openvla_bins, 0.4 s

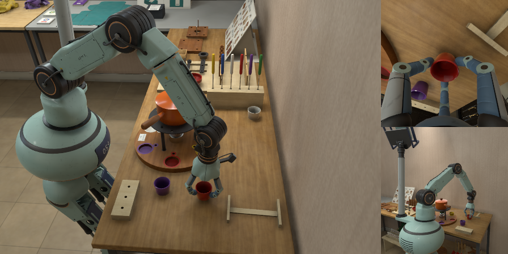R 43 203 1096, -5 75 66, -12 65 -75, 47, tips 0 -32 146, 28 16 146, -27 15 146. Base. Camera 882, -3 -79 -62

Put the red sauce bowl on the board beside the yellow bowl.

104 101 142 129 170 158 58 128 128 128 128 128 128 128 128 128 128 128 128
